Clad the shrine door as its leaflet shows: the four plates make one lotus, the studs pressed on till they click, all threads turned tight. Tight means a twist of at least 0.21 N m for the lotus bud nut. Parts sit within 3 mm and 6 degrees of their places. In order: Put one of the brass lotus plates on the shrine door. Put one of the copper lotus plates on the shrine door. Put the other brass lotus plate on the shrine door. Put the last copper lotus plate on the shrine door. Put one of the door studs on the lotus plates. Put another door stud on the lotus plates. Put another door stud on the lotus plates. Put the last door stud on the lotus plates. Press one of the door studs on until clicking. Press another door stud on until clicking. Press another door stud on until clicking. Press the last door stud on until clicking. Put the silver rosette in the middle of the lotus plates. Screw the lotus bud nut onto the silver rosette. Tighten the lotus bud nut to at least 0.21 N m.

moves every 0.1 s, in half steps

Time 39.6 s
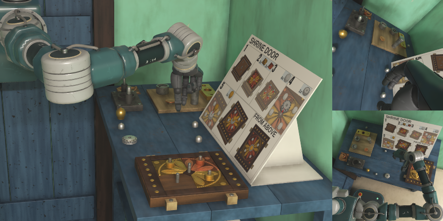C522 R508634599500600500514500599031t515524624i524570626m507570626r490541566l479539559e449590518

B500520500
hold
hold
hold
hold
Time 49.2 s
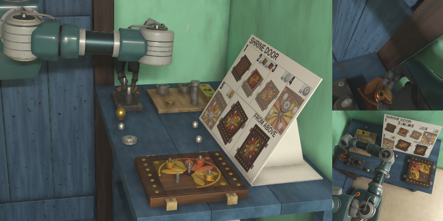C522 R467658706500600500429500570031t515524624i524570625m507570626r490540566l479539559e491599611

R496528498
R498514499
hold
R499500502
hold
Rt500502500i500499501m500497500
Rt500504500i500497500m500494499
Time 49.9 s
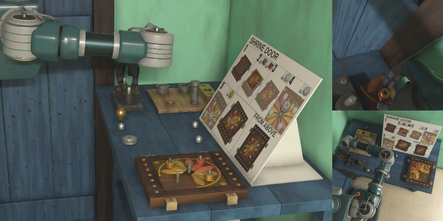C522 R467661706500600500429500570031t515524624i524570625m507570626r490540566l479539559e491601611

Rt500504500i500496500m500494500
Rt500504500i500495500m500495500
Rt500504500i500496500m500495500
Ri500496500m500495500
Rt500504500i500495500m500494500
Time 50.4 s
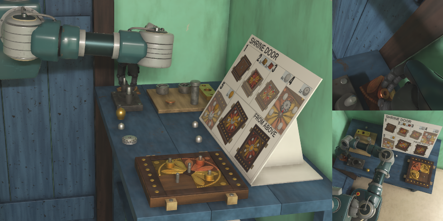C522 R467661706500600500429500570018t515529624i524564625m507562626r490540566l479539559e491601611

Rt500499500m499500500
Ri500495500
Rt500507498i500498499m499496498r500500499
Rt501514496i499496498m500492497r500500497l500500498
Rt501512497i499498498m500493498
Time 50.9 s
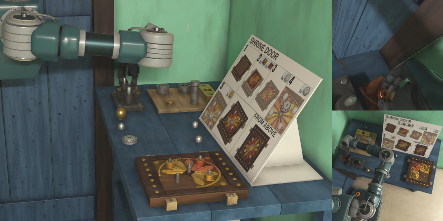C522 R467661706500600500429500570015t515530624i524561625m506560625r490540565l479540559e491601611

R497498501t501509498i499497499m500496499r500500497l500500497
R497490501t501510498i499495499m500495499r500500497
R497476501t501512497m500494498r500500497l501501498
R497444501500502500500i499493498m500494497r500500497l501501498
R498412499500506500500r500500497l500501498e504448493
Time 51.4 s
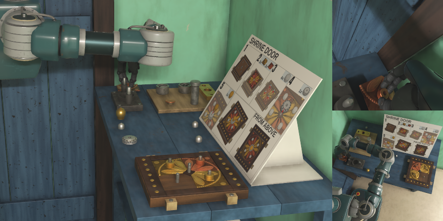C522 R466656706500600500429500571014t516531624i524562626m506559626r490540561l479540555e491598611

R501390485500514500500t500513496m500493496l500500498e505434471
R507386463500520500500t500515496i498492498r500501497l500500498e503428449
R517418423500524500500t501516495i498492497m500492497l500501498e502450405
R524458390499526502500e496472375
R528486369499530502500r499501499l500501499e485486353
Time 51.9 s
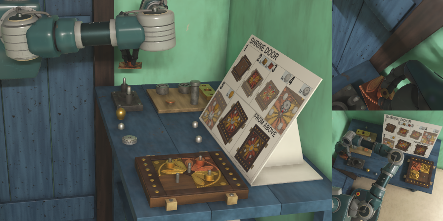C522 R470634692500600500443500582014t516531624i523561625m506559625r490541557l478541552e491584592

R527496367500532500500e471492349
R526498369500534500500e457500353
R527500371497534501500m499492496r500502499l500500499e445504356
R527500371497536501500e431506364
R528500369497538501500e417510368
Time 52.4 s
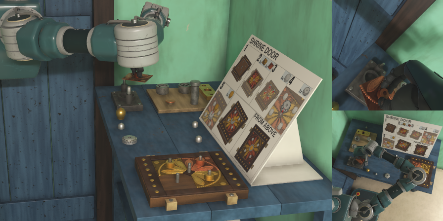C522 R478633658500600500470500595014t516531624i523561625m506559625r490543556l478542551e479584554

R528498369500540500500e404514376
R528498369498540499500e395518388
R528500369498540499500e387524399
R528500369497540501500e383524413
R529500368499540502500
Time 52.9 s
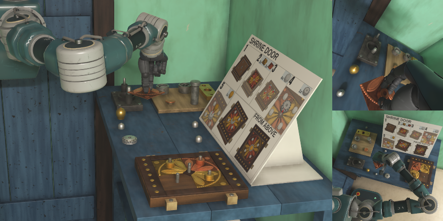C522 R486633623500600501506499600013t516531624i523561625m506559625r490543556l478542551e452589526

R528498369497538501500
R529498368498538499500
R528498369498538499500
R529500368498536499500
R528500369497534501500t500516495e424518485
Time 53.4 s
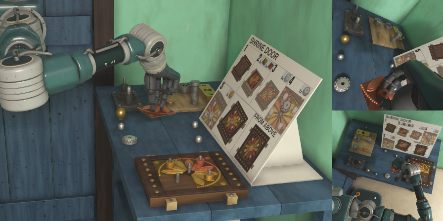C522 R494633589500600501539499592013t516531624i523561625m506559625r490543556l478542551e424594515

R528498369497534501500e439518491
R528498369500532500500e450516495
R528498369500528500500e456512497
R527502371498526499500e473510499
R526514377498524499500
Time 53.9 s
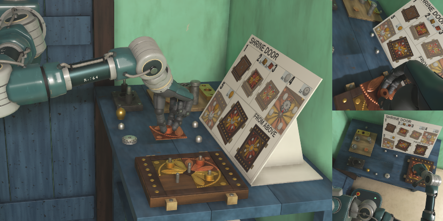C522 R502634555500600501563499578013t516531624i523561625m506559625r490543556l478542551e412598513

R524530390497520501500
R518544417497512501500
R512550445
R505534473
hold
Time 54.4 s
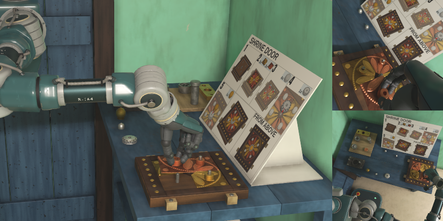C522 R507644535499600500570500571013t516531624i523561625m506559625r490543556l478542551e411598513

R499498502t499516495
hold
R499498502500502500500
R503502506501508498500
R508504511501512498500
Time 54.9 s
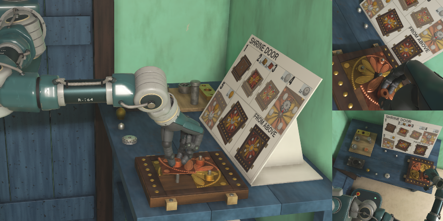C522 R508644535500600500571500570013t515531624i523561625m506559625r490543556l478542551e411597513

R504510509
R502516505498504499500
R499518502
R497516501
R497516501500500500500
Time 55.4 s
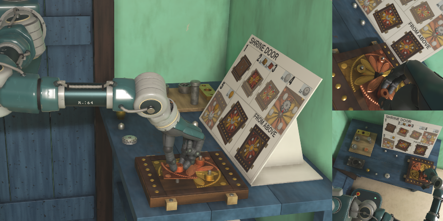C522 R509648536500600500574500567013t515532624i523561625m506559625r490543556l478542551e411597513

R499516502
R499516502
R499514502
R499516502
R499514502
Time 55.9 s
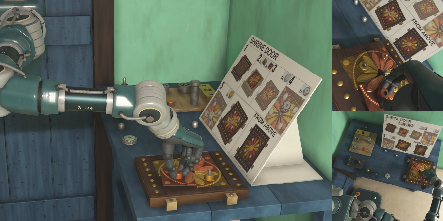C522 R508652536500600500574500567013t515531624i523561625m506558625r490543556l478542551e411597513

R499512502
R499510502
R499508502
R499508502
hold
